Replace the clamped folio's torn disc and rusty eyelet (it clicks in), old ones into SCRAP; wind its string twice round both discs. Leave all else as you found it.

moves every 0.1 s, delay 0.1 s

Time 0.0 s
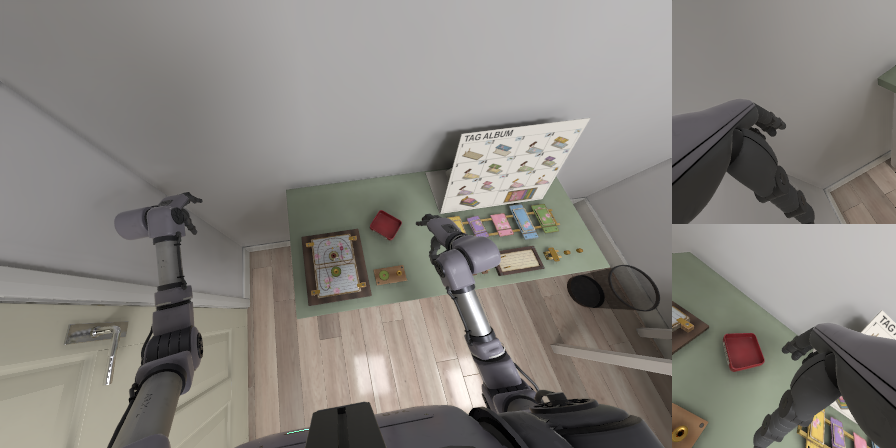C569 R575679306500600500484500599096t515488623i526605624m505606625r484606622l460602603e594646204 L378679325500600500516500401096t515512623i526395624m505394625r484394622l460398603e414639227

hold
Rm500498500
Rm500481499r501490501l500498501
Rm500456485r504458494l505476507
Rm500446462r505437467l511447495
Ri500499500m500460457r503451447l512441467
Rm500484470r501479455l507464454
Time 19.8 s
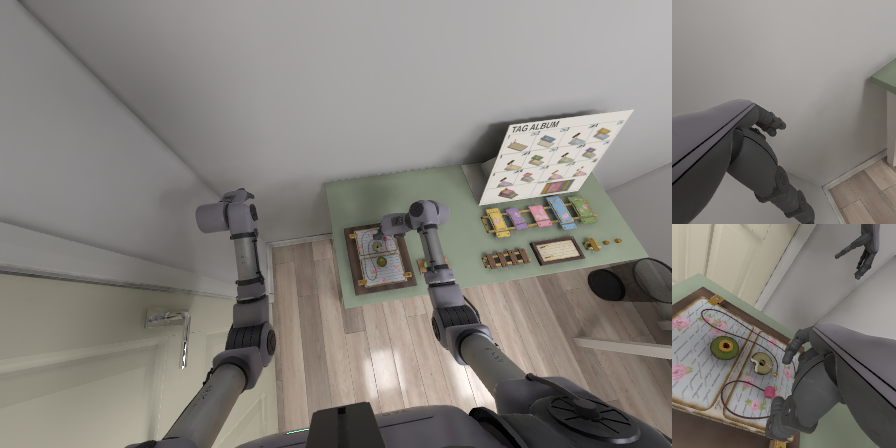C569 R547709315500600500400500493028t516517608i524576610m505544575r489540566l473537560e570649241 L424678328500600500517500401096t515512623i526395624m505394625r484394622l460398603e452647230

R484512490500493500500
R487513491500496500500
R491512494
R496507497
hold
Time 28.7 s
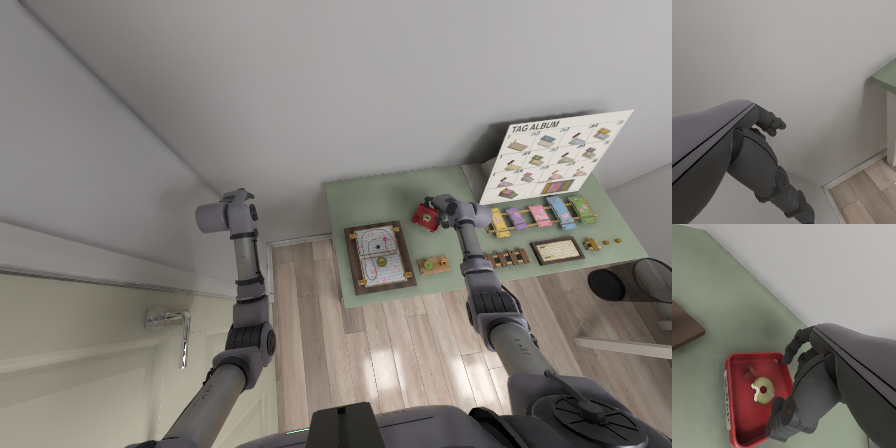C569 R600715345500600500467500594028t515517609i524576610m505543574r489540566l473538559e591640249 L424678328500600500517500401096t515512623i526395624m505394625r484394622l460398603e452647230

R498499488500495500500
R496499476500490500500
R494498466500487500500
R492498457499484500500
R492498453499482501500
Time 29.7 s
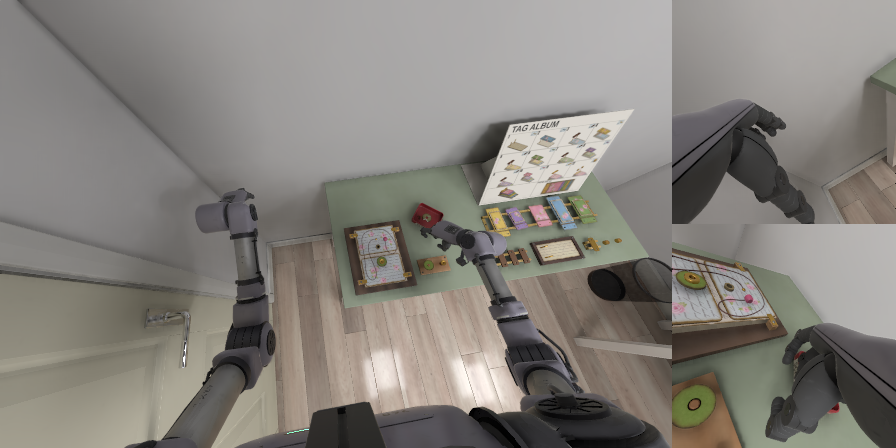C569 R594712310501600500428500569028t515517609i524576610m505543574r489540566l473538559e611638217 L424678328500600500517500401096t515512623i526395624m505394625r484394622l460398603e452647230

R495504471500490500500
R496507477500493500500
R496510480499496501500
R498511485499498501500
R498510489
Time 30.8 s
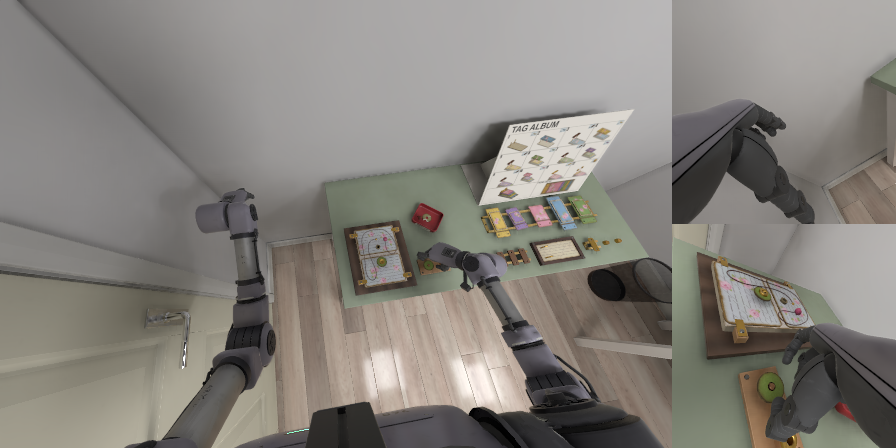C569 R591717294500600500418500558028t515517609i524576610m505543574r489540566l473538559e613636208 L424678328500600500517500401096t515512623i526395624m505394625r484394622l460398603e452647230

R501506499
R500509498
R500511498
R501510499
R500508501
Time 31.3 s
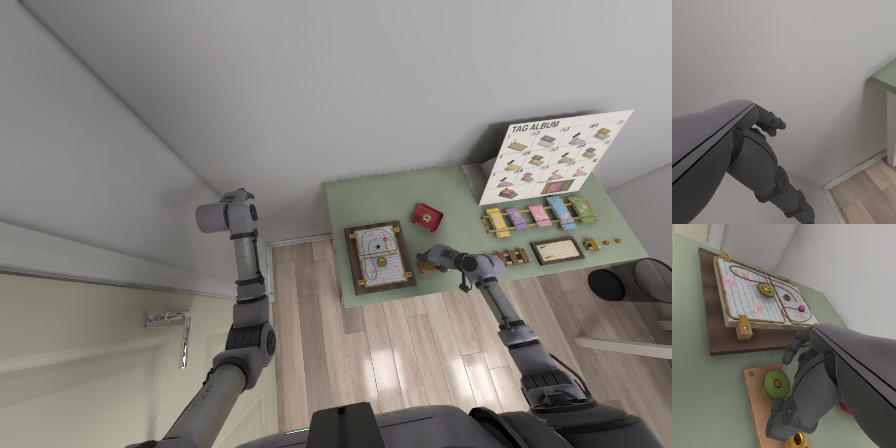C569 R592721293500600500418500558028t515517609i524576610m505543574r489540566l473538559e610638209 L424678328500600500517500401096t515512623i526395624m505394625r484394622l460398603e452647230

R500504501
hold
hold
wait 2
Rt501505500i500496500
Rt500507500i499495500
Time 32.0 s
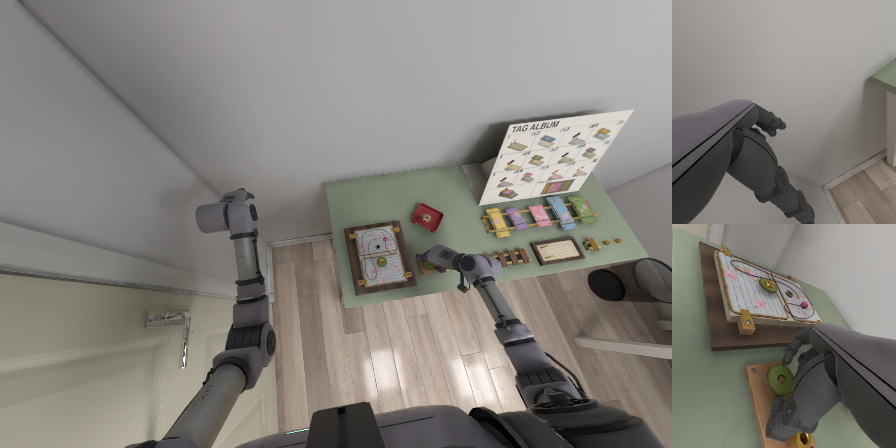C569 R592723293500600500418500558028t515517609i524576610m505543574r489540566l473538559e610638209 L424678328500600500517500401096t515512623i526395624m505394625r484394622l460398603e452647230

Ri499495500
Rt500499500i500495500
Ri500499499
Rt501501499i500498499m500500499r500500499l500500499
Rm500500497r500500497l500500498
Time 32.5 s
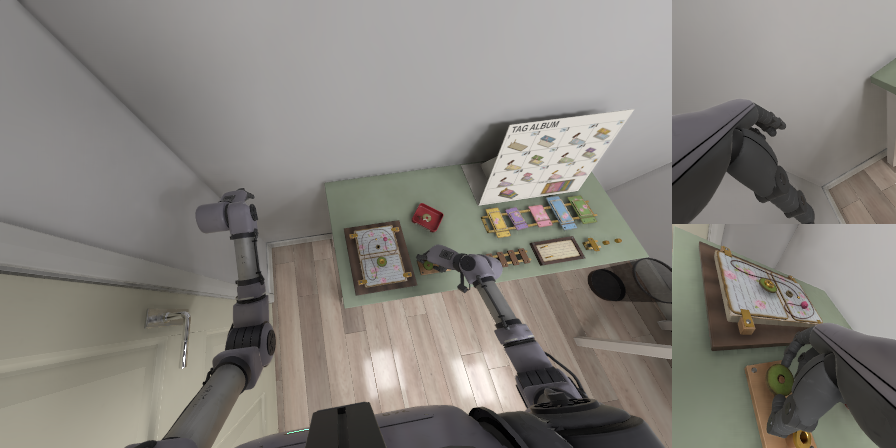C569 R592723293500600500418500558023t515519609i523570609m505543574r489540566l473538559e610638209 L424678328500600500517500401096t515512623i526395624m505394625r484394622l460398603e452647230

Rt500504499i500498500l500500497
Rm500500497r500500497
Rm500500498r500501498l500501498
Ri500497499m500501498
R500497500
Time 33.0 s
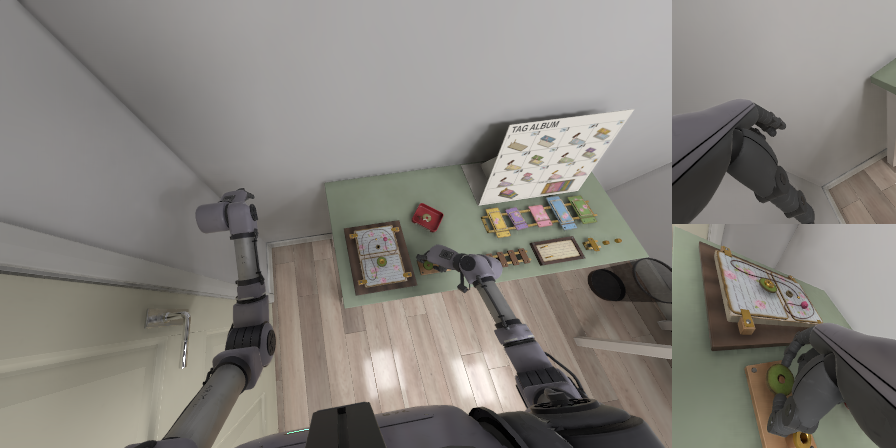C569 R592723293500600500418500558021t515521608i523570610m505543569r489541561l473538556e610638209 L424678328500600500517500401096t515512623i526395624m505394625r484394622l460398603e452647230

R499492500r500500499
R495486502
R487482505
R475482509
R462486513
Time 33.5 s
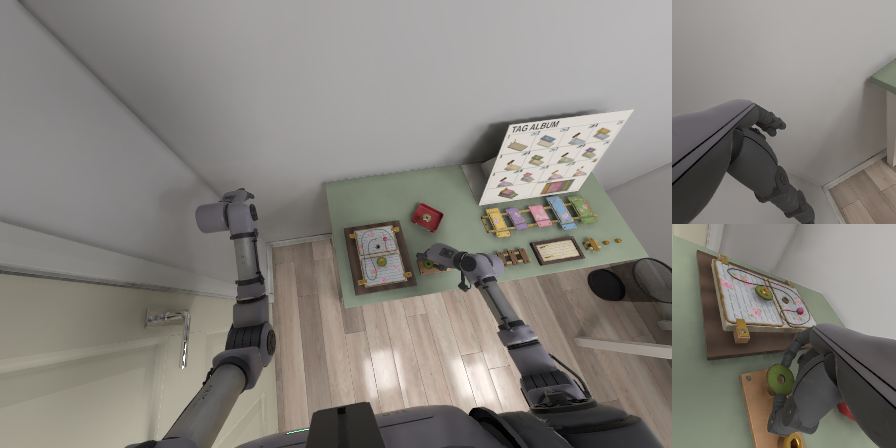C569 R588717294500600500418500558021t515521608i523570609m505544569r488541560l473539555e610638208 L424678328500600500517500401096t515512623i526395624m505394625r484394622l460398603e452647230

R451492518
R443497521
R440499522
R441500522
R448500519
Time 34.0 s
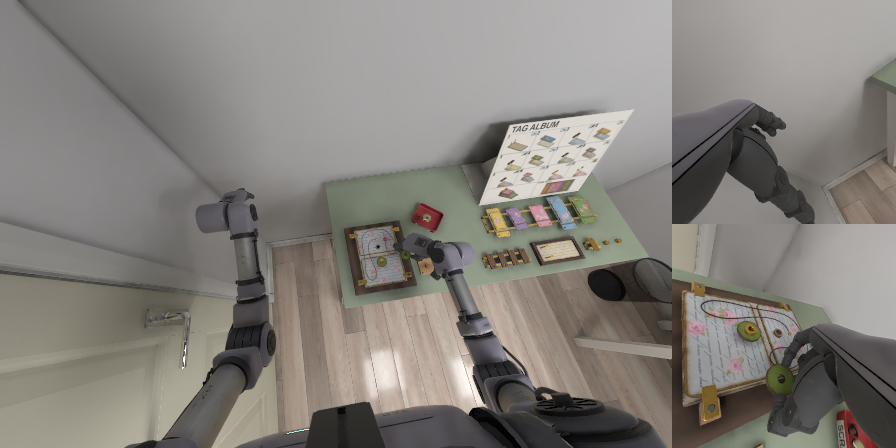C569 R562714304500600500418500558021t515521608i523570609m505544569r488541560l473539555e582651214 L424678328500600500517500401096t515512623i526395624m505394625r484394622l460398603e452647230

R460501514
R473503509501501499500
R481506507
R487507505
R491509503
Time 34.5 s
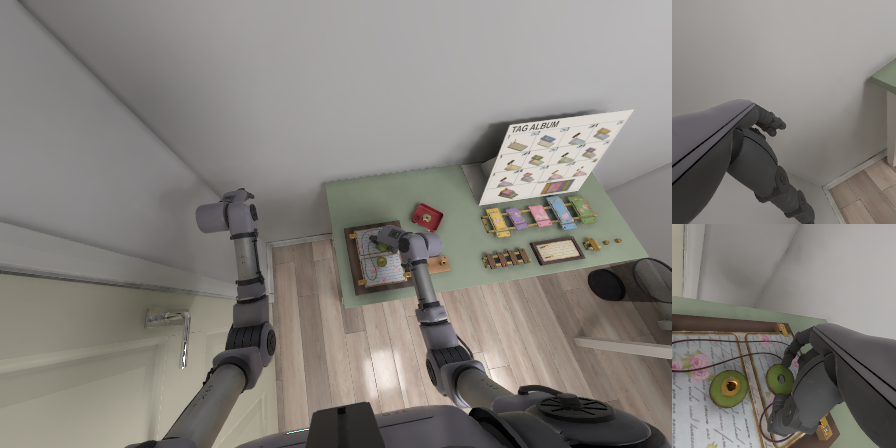C569 R544715310500600500419500559021t515521608i523570609m505544569r488541560l473539555e566653219 L424678328500600500517500401096t515512623i526395624m505394625r484394622l460398603e452647230

R495507502
R497504501
hold
hold
hold
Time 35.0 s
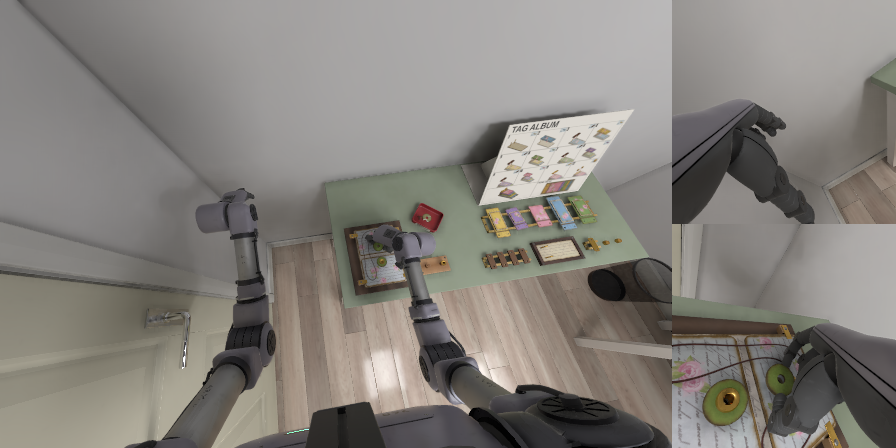C569 R542718310501600500419500559021t515521608i523570609m505544569r488541560l473539555e564653220 L424678328500600500517500401096t515512623i526395624m505394625r484394622l460398603e452647230

hold
hold
R501500500
hold
R501500500
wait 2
R500502500500499501500
R500505501
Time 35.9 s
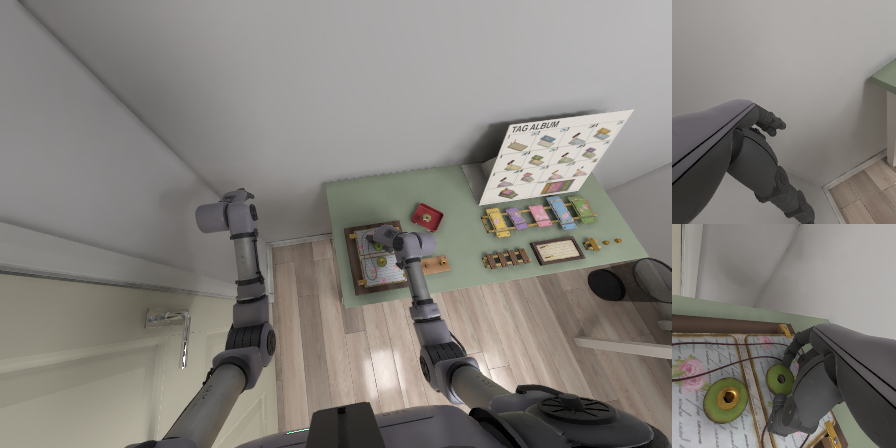C569 R543718310500600500419500559021t515521608i523570609m505544569r488541560l473539555e565653220 L424678328500600500517500401096t515512623i526395624m505394625r484394622l460398603e452647230

R501506501
R500505501499500500500
R500503500
hold
hold
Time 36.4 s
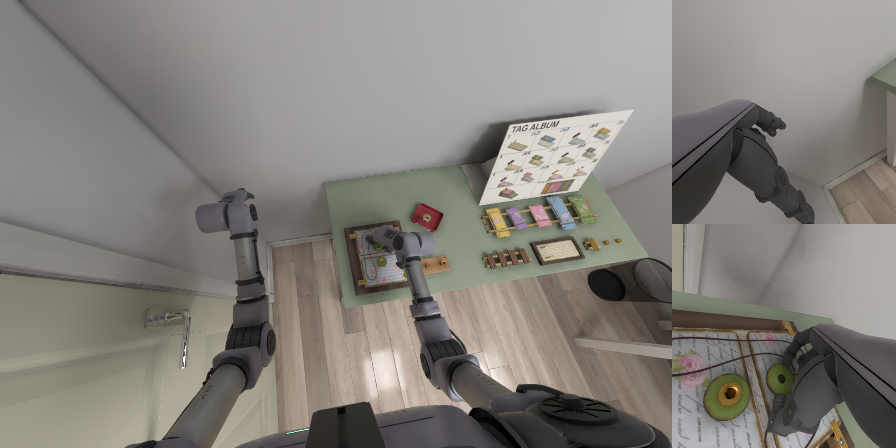C569 R543720311500600499418500558021t515521608i523570609m505544569r488541560l473539555e565653221 L424678328500600500517500401096t515512623i526395624m505394625r484394622l460398603e452647230

Rt501502500i500498500
Rt500501500i500499500
Rt500499500i500501500
hold
Rt500499500i500501500
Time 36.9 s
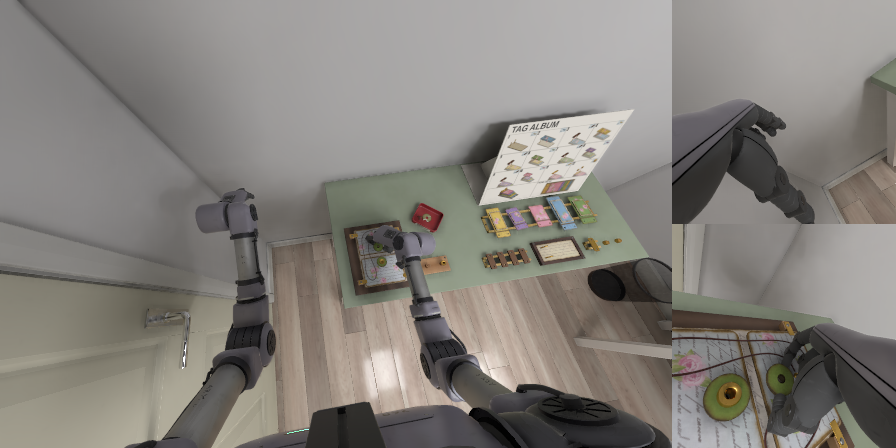C569 R543720311500600499418500558023t515520609i523571610m505544569r488541560l473539555e565653221 L424678328500600500517500401096t515512623i526395624m505394625r484394622l460398603e452647230

Rt500498500i500501500
Rt500497500i500503499
Ri500502500
Rt500499500i500502500m500500503r500499503l500499502
Rt500501500m500500504r500499504l500499503
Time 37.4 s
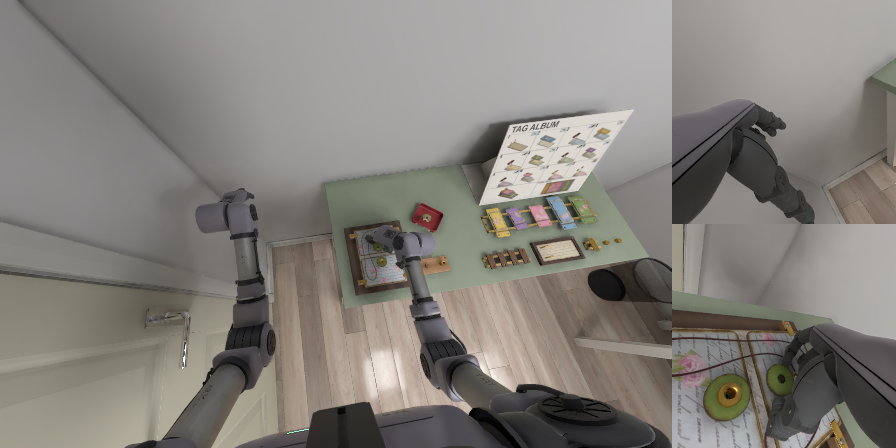C569 R543720311500600499418500558027t515517609i523574610m505544569r488541561l473539555e565653221 L424678328500600500517500401096t515512623i526395624m505394625r484394622l460398603e452647230

Rt501501500i500501500m500500504r500499504
R500495500l500500502
R502490499m500500502r500500502
R509485498l500500501
R519484495
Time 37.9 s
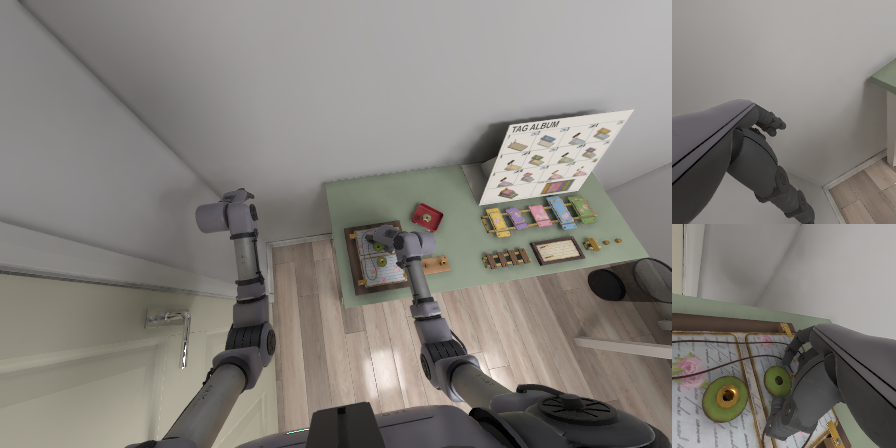C569 R543717310500600500418500558027t516518609i523575610m505544574r489540566l473538559e567653220 L424678328500600500517500401096t515512623i526395624m505394625r484394622l460398603e452647230

R533487492
R545493489
R554498486
R558501485
R560501485
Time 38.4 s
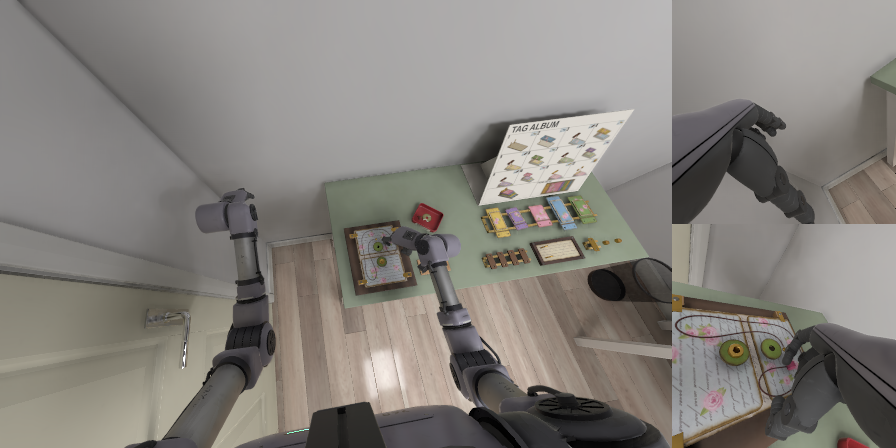C569 R564713306500600500418500558027t516518609i523575610m505544574r489540566l473538559e591648214 L424678328500600500517500401096t515512623i526395624m505394625r484394622l460398603e452647230

R560501486501500500500
R558501486
R554502486
R544502489
R535502492
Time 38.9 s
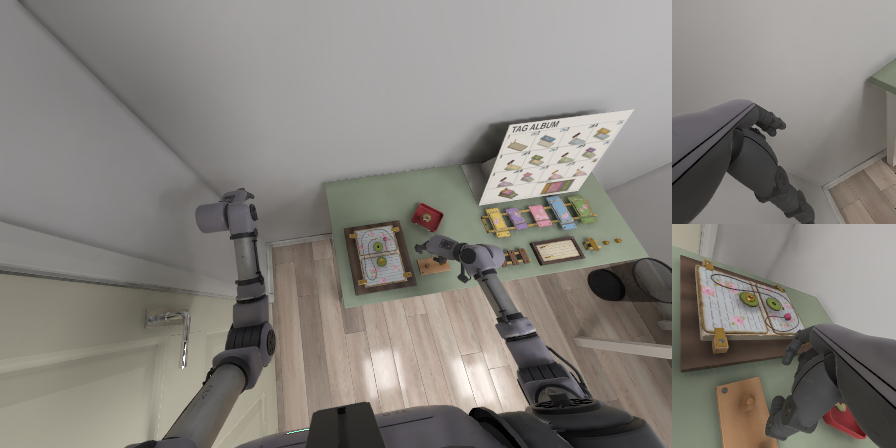C569 R594714299500600500418500558027t516518609i523575610m505544574r489540566l473538559e616634212 L424678328500600500517500401096t515512623i526395624m505394625r484394622l460398603e452647230

R525503494
R520505495
R515506496
R511506497
R506504498
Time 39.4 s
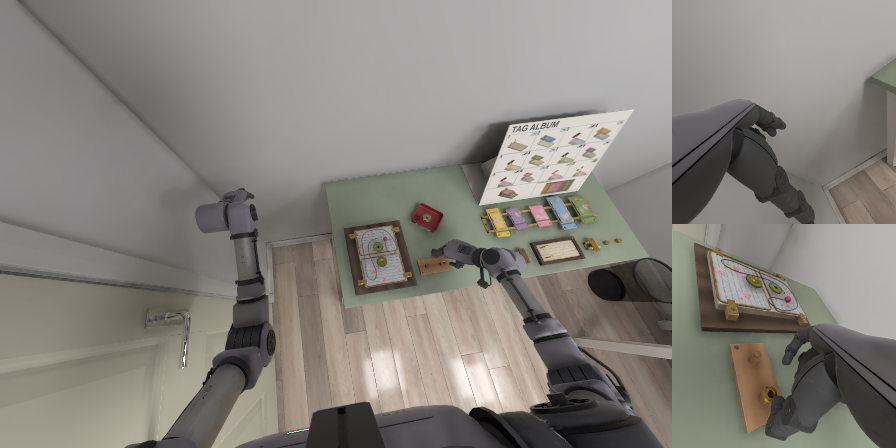C569 R605716296500600500418500558027t516518609i523575610m505544574r489540566l473538559e621629213 L424678328500600500517500401096t515512623i526395624m505394625r484394622l460398603e452647230

hold
hold
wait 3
R499500500
hold
hold
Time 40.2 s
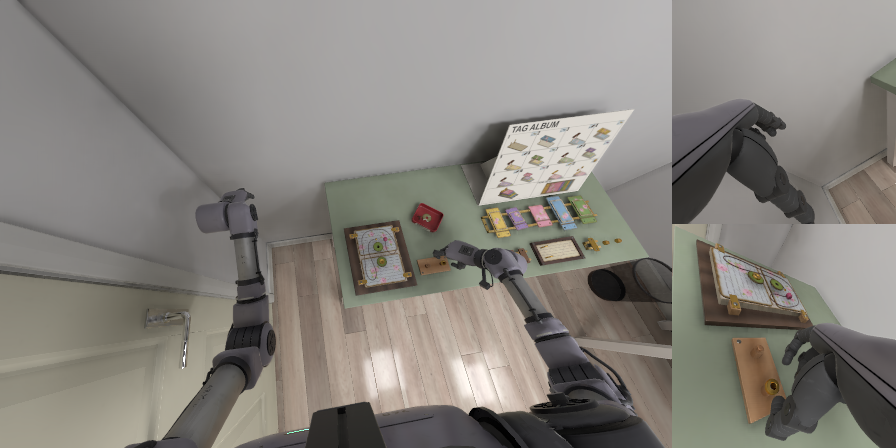C569 R606716296500600500418500558027t516518609i523575610m505544574r489540566l473538559e621629213 L424678328500600500517500401096t515512623i526395624m505394625r484394622l460398603e452647230

hold
R500503500t500505500i500497500
R500506500500501500500t500506500i500495500
R500508500i500495500
R500510499t500503500i500495500
R501509499i500496500
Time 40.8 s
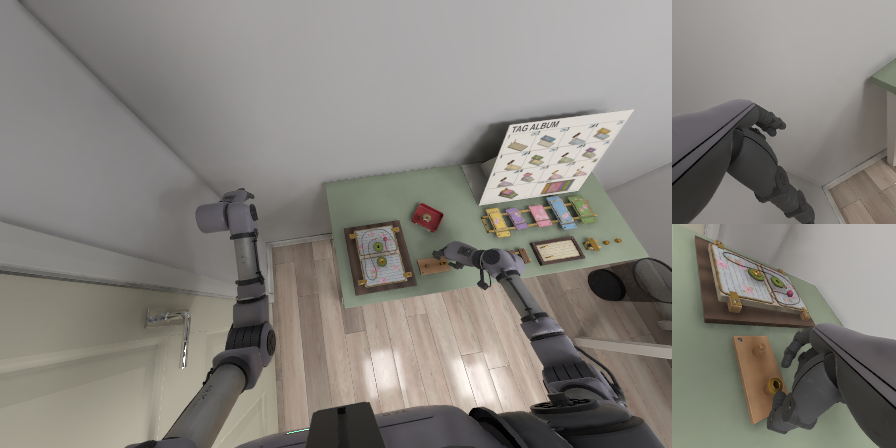C569 R606720296500600500419500559018t516524609i523569610m505544574r489540566l473538559e619631214 L424678328500600500517500401096t515512623i526395624m505394625r484394622l460398603e452647230

R500507500t500501500
Rt500502500
R500501500t500499499i500498499
Rt500503498i499494498m500500498r500500498l500500499
Rt500501500i500500501m500499500r500501500l500500501
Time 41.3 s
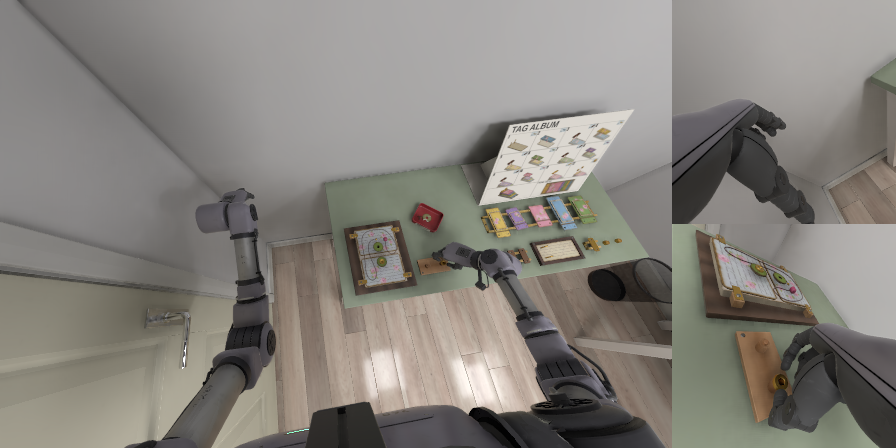C569 R606721295500600500419500558014t516525608i522564609m505544574r489540566l473538559e617632214 L424678328500600500517500401096t515512623i526395624m505394625r484394622l460398603e452647230

Rt500502500i500499500r500500499l500500499
Ri500503501m500500501r500500501l500500501
Rt500502500i500497500
Rt500504500i500496500
Rt500505500i500495500
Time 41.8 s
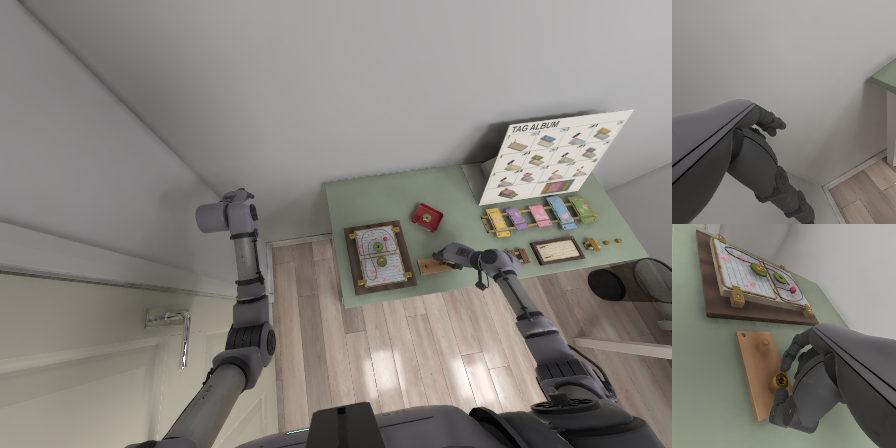C569 R606721295500600500419500558010t516528608i522562609m505544574r489540566l473538560e617632214 L424678328500600500517500401096t515512623i526395624m505394625r484394622l460398603e452647230

Rt500499500i500495500
Rt500501499i500498499l500500499
Rt501509496i500492495m500500498r500500498l500500498
Rt502517493i499488492m500500497r500500497l500500497
Rt502514495i499489494m500500497r500500497
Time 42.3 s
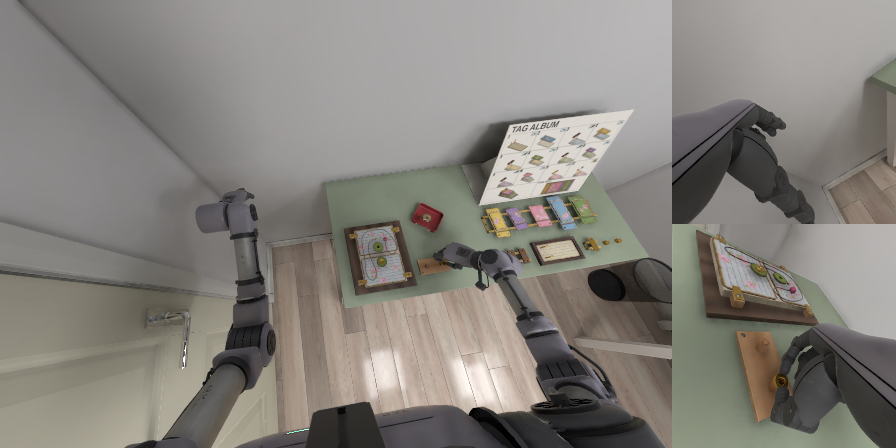C569 R606721295500600500419500558007t515530608i522559609m505544572r489540564l473538558e617632214 L424678328500600500517500401096t515512623i526395624m505394625r484394622l460398603e452647230

Rt503515494i499487493m500500497r500500497l500500498
Rt503516494m500500497r500500497l500500498
Rt503516493i499486491m500500497r500500497l500500498
Rt503517493i499485491m500500497r500500497l500500498
hold
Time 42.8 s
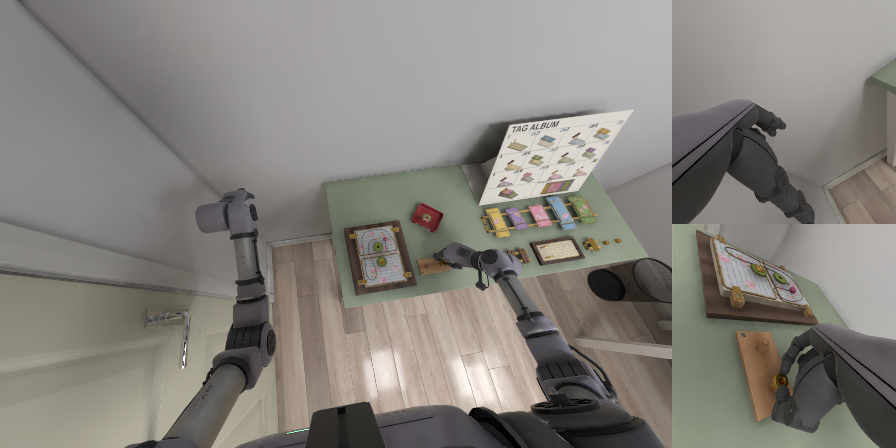C569 R606721295500600500419500559007t515530608i522560609m505544568r489540559l473538555e618632214 L424678328500600500517500401096t515512623i526395624m505394625r484394622l460398603e452647230

R500499500t504518492i499484490m500500497r500501498l500501498
R500494500
R497488501i499483489m500500497r500501498l500501498
R492483502
R483481504
